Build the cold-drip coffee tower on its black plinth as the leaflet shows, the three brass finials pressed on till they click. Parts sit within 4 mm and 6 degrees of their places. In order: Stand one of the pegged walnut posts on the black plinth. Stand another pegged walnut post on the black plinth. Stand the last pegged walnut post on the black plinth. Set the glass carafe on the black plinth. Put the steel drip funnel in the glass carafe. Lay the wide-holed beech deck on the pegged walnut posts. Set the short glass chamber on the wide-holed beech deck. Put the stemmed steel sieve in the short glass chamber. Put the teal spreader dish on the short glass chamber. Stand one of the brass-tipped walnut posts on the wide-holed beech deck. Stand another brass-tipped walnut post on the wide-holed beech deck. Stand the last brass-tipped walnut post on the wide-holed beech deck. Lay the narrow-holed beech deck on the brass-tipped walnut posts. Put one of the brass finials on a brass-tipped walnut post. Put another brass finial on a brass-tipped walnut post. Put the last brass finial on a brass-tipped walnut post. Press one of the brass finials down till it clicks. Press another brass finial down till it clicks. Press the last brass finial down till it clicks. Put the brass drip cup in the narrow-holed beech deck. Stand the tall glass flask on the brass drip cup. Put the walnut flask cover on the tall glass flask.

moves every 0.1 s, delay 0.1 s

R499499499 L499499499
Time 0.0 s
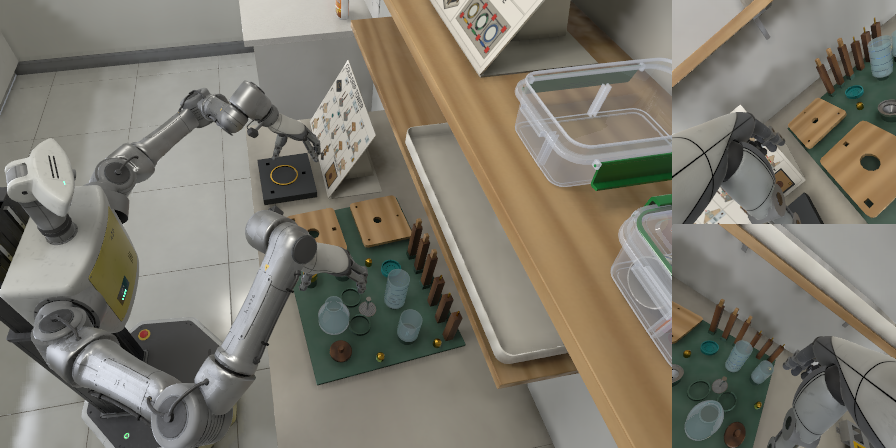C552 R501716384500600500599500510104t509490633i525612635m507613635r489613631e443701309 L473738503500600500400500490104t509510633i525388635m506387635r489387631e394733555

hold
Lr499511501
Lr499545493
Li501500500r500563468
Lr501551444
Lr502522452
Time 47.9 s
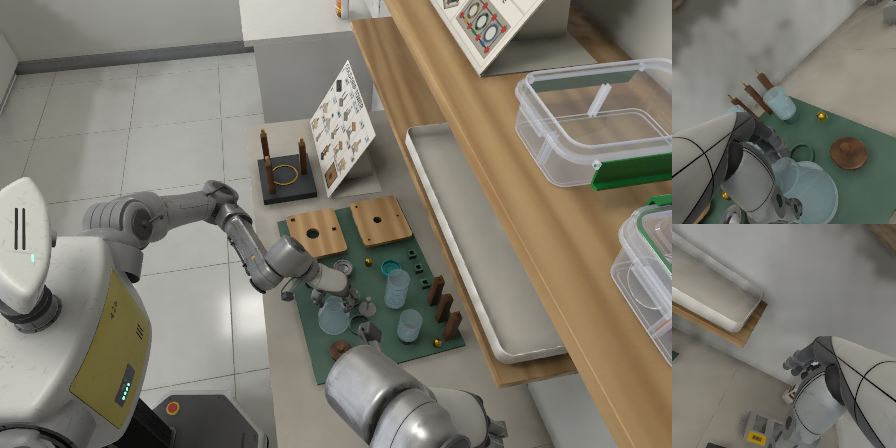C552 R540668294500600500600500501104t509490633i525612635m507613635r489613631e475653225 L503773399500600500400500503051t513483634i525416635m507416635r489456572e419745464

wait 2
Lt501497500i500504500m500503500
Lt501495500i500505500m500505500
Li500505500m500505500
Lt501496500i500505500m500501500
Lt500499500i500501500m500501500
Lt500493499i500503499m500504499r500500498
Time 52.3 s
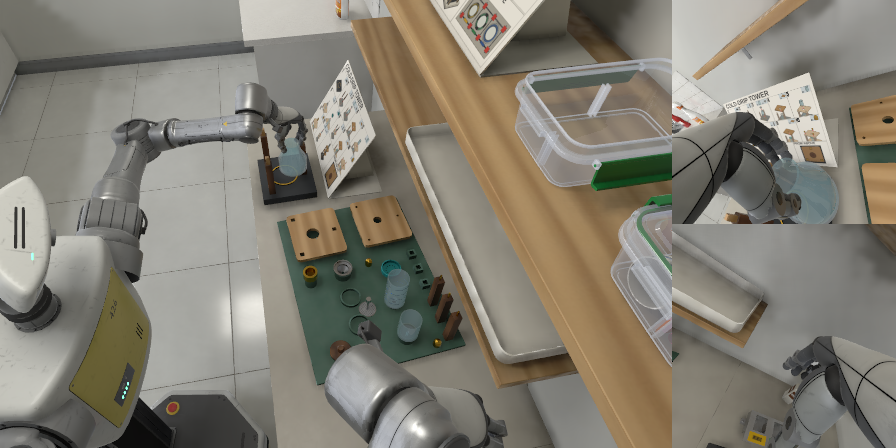C552 R540668295500600500600500501104t509490633i525612635m507613635r489613631e475653225 L470729511499600500436500424041t514478634i526422636m507420635r489454560e370708485

L478491551501489500500t500482496e498494501
L478497546501492500500t500482496e497494501
L480506536502495501500t500482496e496501499
L486518522t500482496e496509497
L493530509t500482496e496514495
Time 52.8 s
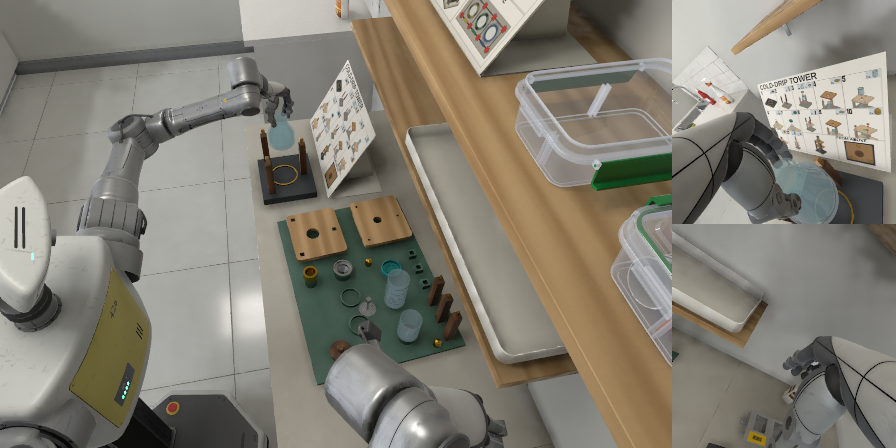C552 R540668295500600500600500501104t509490633i525612635m507613635r489613631e475653225 L460726535499600500449500414041t514478634i526422636m507420635r489454560e368706485

L498537501t500482496e497517494
L500539498t500482496e498518494
L499539498t500482496
L498539499t500482496
L498538499t500482496
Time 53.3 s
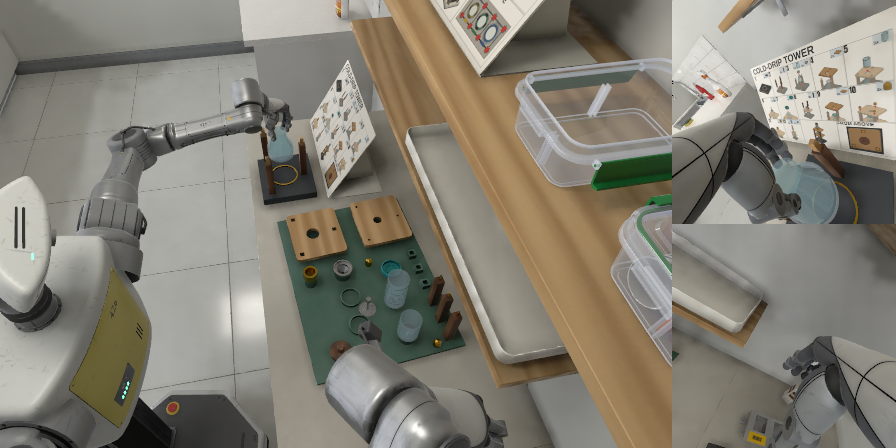C552 R540668294500600500600500501104t509490633i525612635m507613635r489613631e475653225 L458747538498600501450500414041t514478634i526422636m507420635r489454560e365716481

L499537499t500482496
L500532498t500482496
L499525498t500482496
L499514499t500482496
L499505499t500482496
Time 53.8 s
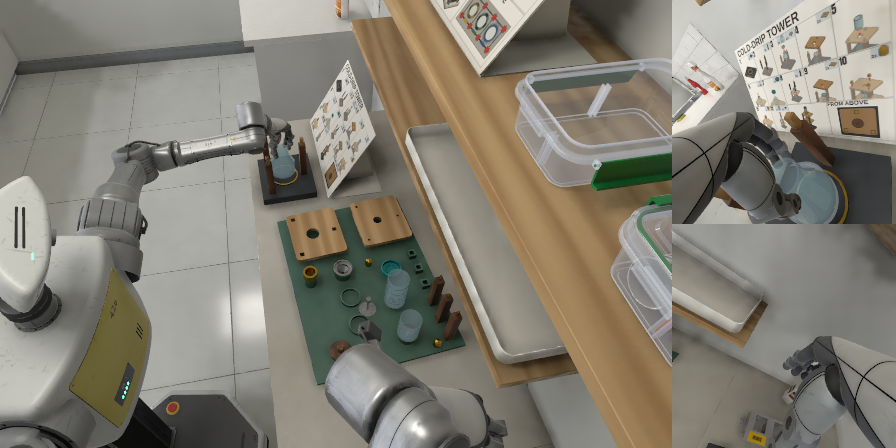C552 R540668295500600500600500501104t509490633i525612635m507613635r489613631e475653225 L458763538498600501449500414041t514478634i526422636m507420635r489454560e365723479

Lt500482496
Lt500482496
Lt500482496
Lt500482496
Lt500482496
L499497499t500482496
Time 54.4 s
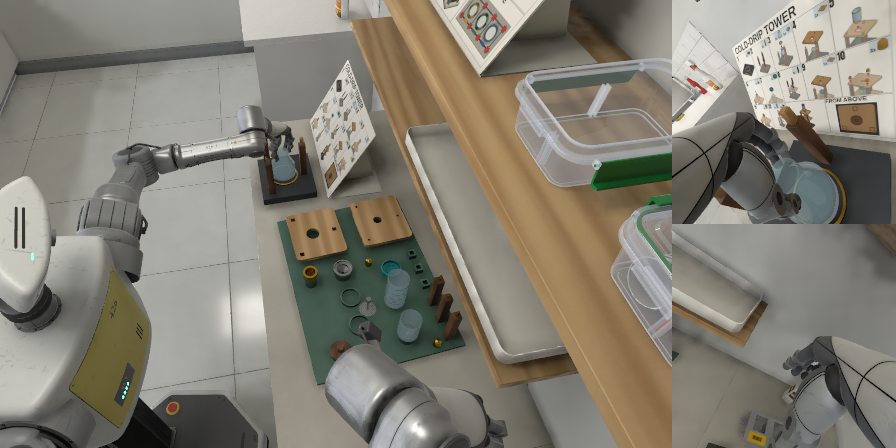C552 R540668295500600500600500501104t509490633i525612635m507613635r489613631e475653225 L459765538498600501450500414041t514478634i526422636m507420635r489454560e366724478

Lt500482496
Lt500482496
Lt500483496
Lt500483496
Lt500482496
L498500498499500498500t500482496
L498502498t500482496
L498504498499500498500t500482496
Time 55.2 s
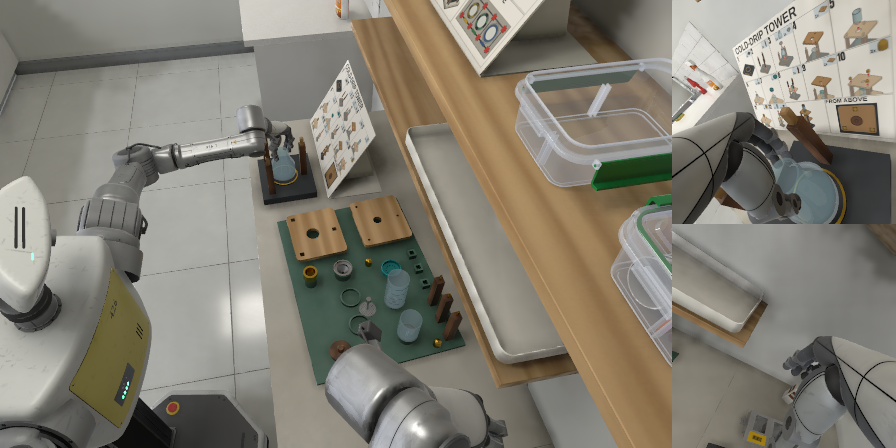C552 R540668295500600500600500501104t509490633i525612635m507613635r489613631e475653225 L458765538500600500450500414041t514478634i526422636m507420635r489454560e365725478

L499504499t500482496
L499505499t500483496
L499504499t500483496
Lt500482496
Lt500482496
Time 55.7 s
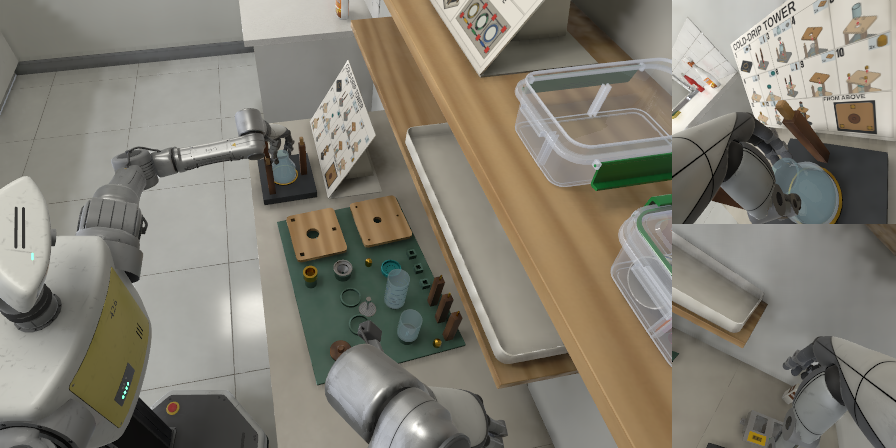C552 R540668295500600500600500501104t509490633i525612635m507613635r489613631e475653225 L458768538501600500450500414041t514478634i526422636m507421635r489454560e365726477

Lt500482496
Lt500482496
Lt500487498i499506499m500507499
Lt500495500i500502500m500502500
Lt500501500i500499500m500499500
L499498499
Li500499500m500499500
L499497499t500500499i500499500m500499500
L499494499t500502500i500497500m500497500
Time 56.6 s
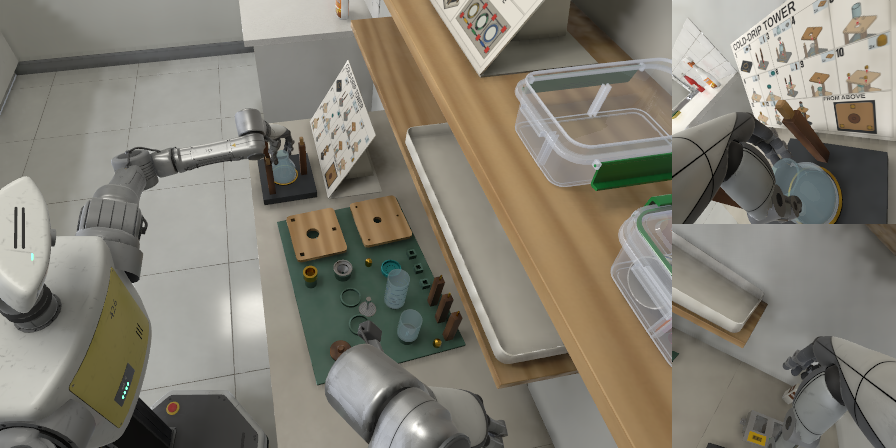C552 R540668295500600500600500501104t509490633i525612635m507613635r489613631e475653225 L458768538501600500450500414045t513481634i526420636m507419636r489454560e365726477

L499486499t499506500i500493500m500494500r500501503
L499477499t499509500i500490500m500491500r500502506e500487506
L499467499t498510500i500489500m500490500r500503507e500482508
L499459499t498510500i500489500m500490500r500501506e501480509
L499456497t499507500i500492500m500492500r500500505e502480509
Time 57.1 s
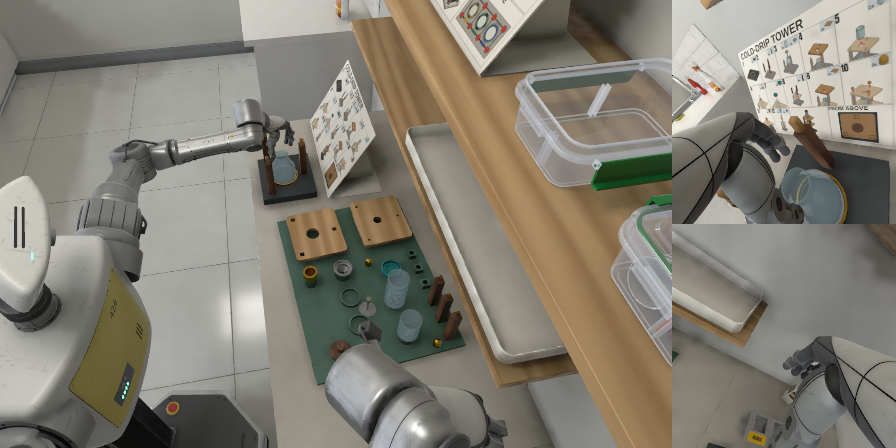C552 R540668295500600500600500501104t509490633i525612635m507613635r489613631e475653225 L458758538501600500450501414067t512491634i526408636m507408636r489457567e364722479

L502459492e503482508
L509475476500502500500r500500502e504491505
L516491459500504500500t500501500e506499502
L520504451500507500500
L522510451500509500500
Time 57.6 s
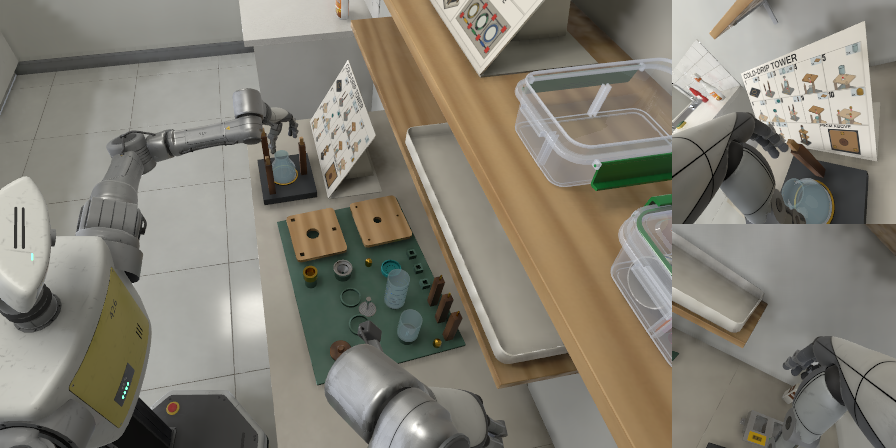C552 R540668294500600500600500501104t509490633i525612635m507613635r489613631e475653225 L463745526501600501446501416079t511497634i526402636m507401636r489456571e365716481

L522515451500511500500
L522517452499513500500
L522518453499514500500
L523518453499514500500
L523519453500515500500e516508500
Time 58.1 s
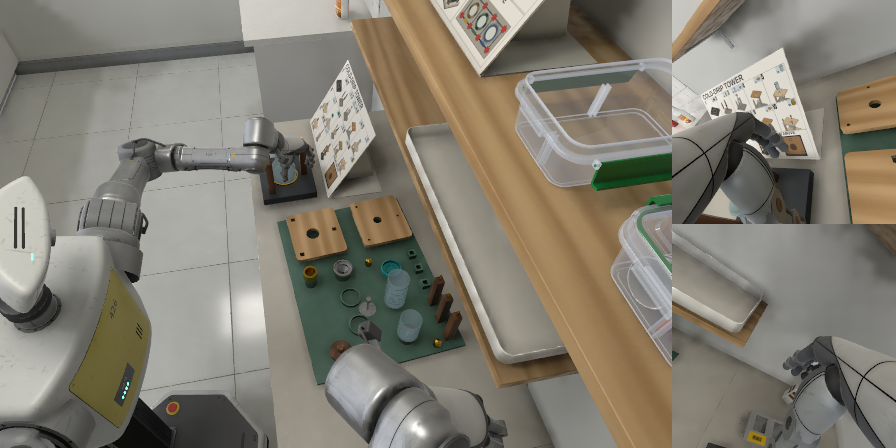C552 R540668295500600500600500501104t509490633i525612635m507613635r489613631e475653225 L477754500500600500428501431079t511497634i526402636m507401636r489456571e371722480

L522520453500515500500e517507500
L522520453499515500500
L522520454499514500500
L522520454499513499500
L522519453499513499500
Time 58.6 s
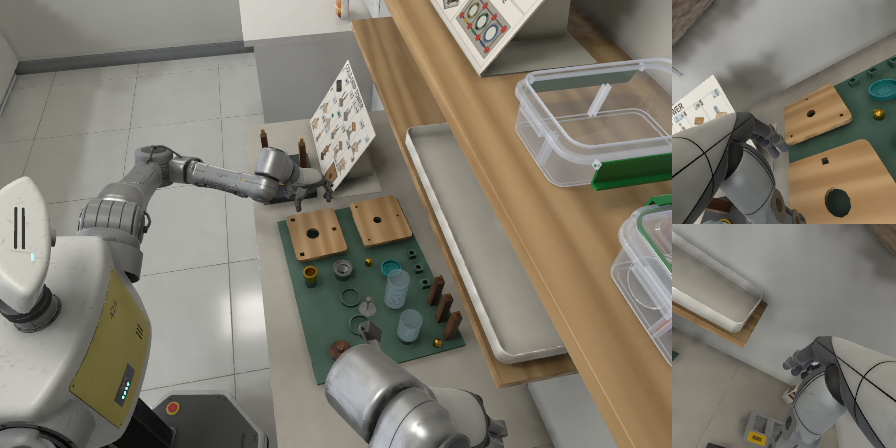C552 R540668294500600500600500501104t509490633i525612635m507613635r489613631e475653225 L488764479500600501414500449079t511497634i526402636m507401636r489456571e378725480

L522519453499512500500
L522519453500511500500
L523519453500509500500
L522518454499507499500
L521517456499505499500
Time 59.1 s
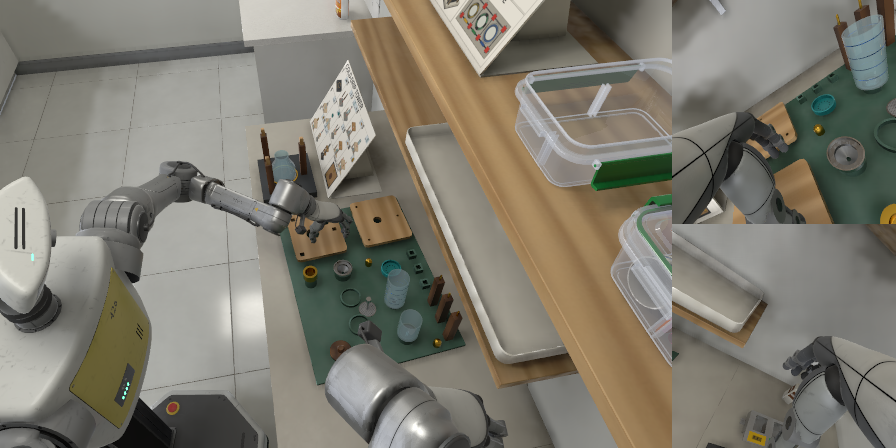C552 R540668294500600500600500501104t509490633i525612635m507613635r489613631e475653225 L501775455499600501406500466079t511497634i526402636m507401636r489456571e392735476

L518515460500504500500
L514511468500503500500
L509507477
L504504488
hold
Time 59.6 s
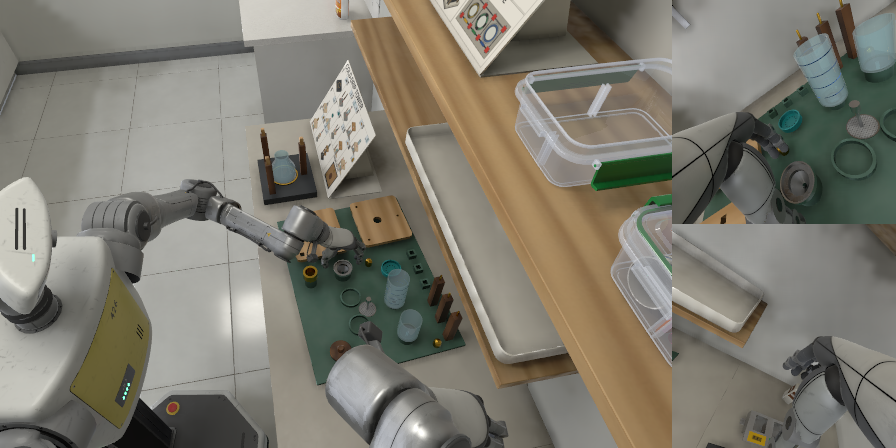C552 R540668294500600500600500501104t509490633i525612635m507613635r489613631e475653225 L509781438500600500404500471079t511497634i526402636m507401636r489456571e404745468

hold
hold
hold
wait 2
L499500500
hold
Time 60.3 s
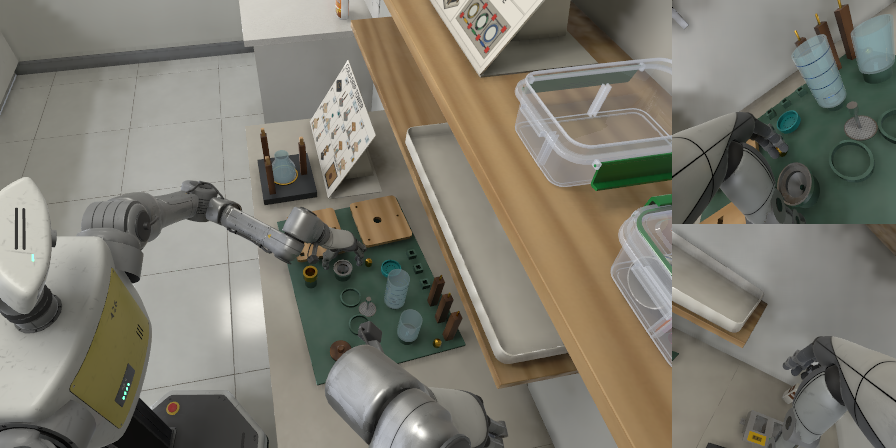C552 R540668294500600500600500501104t509490633i525612635m507613635r489613631e475653225 L509781438500600500404500471079t511497634i526402636m507401636r489456571e405746467

hold
hold
L499505499t501497500i500502500m500503500
L500511500t501495500i500505500m500505500
L500514500500500499500t501495500i500508500
L499512500t501495500i500503499m500505499
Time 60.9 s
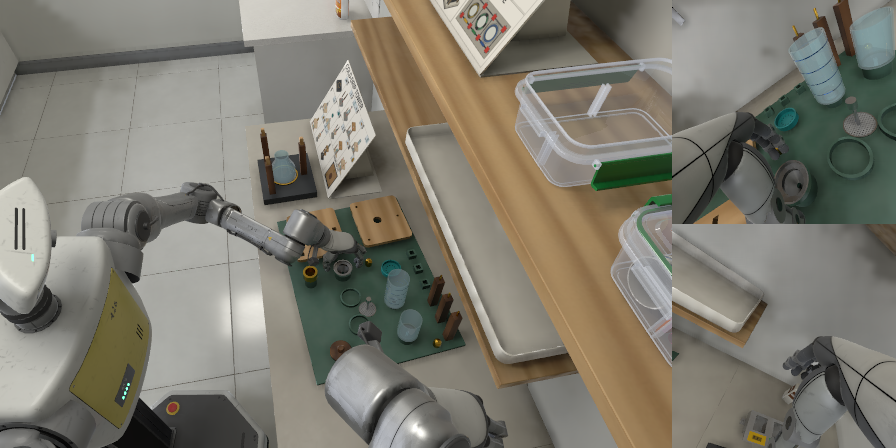C552 R540668294500600500600500501104t509490633i525612635m507613635r489613631e475653225 L509786438500600500404500471070t512493634i526407636m507406636r489456571e404748466

L498507499t501495500i500503499m500505499
L499502499t500499500i500501500m500501500
Lt500494500i500504500m500502500r500500499
Lt500499500i500502500r500500501
Lt500497500r500501500
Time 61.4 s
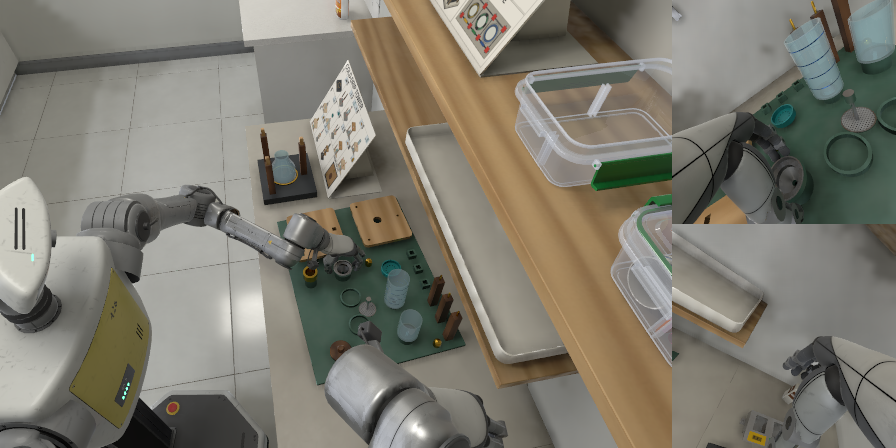C552 R540668294500600500600500501104t509490633i525612635m507613635r489613631e475653225 L509788438501600500404501471060t512487634i526411635m507410635r489456571e403749465

Li500501500r500500501
Lt501496500i500505500m500504500
Lt501496500m500505500
Lt501496500i500505500
Lt501496500i500505500m500505500
Lt500501500i500499500
Lt500497500i500501500m500501500r500500499
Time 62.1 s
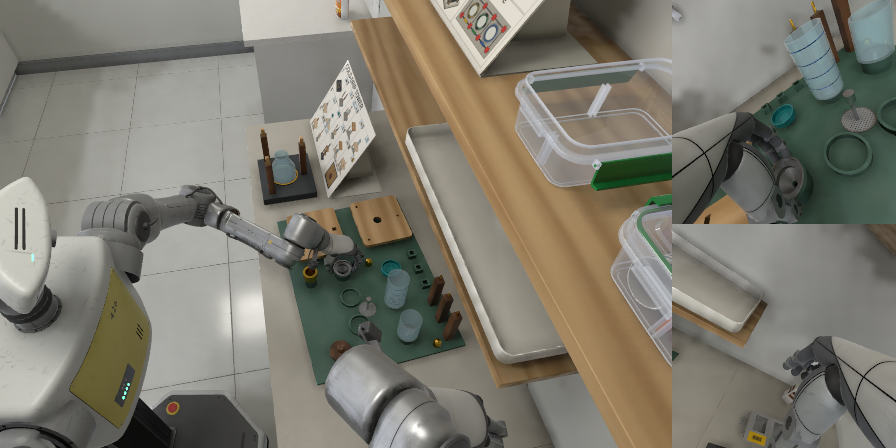C552 R540668294500600500600500501104t509490633i525612635m507613635r489613631e475653225 L509788438501600500404501471050t513483634i526417635m507416635r489456572e403749465

Lt501492499i499502500m500501500r500500497
Lt501487498i499505499m500503499r500500497
L499498500t501489499m500504499r500500497
L499494500t501489499i500507500m500507499r500500497
L499488500t500489499i500507500r500500497
L499483499t500489499r500500497
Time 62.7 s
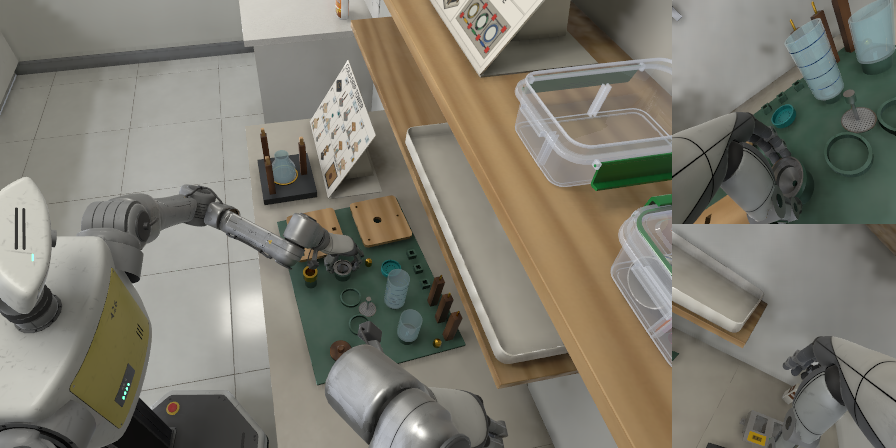C552 R540668294500600500600500501104t509490633i525612635m507613635r489613631e475653225 L509787438501600500404501471049t513481634i526417635m507416635r489456568e403748465

L499481499t500488498r500499497
L499481500t501488498i499505499m499505498r500499497e508491506
L499483500t501488498r500499497e508491506
L499489499t501488498r500499497
L499495499t500489498
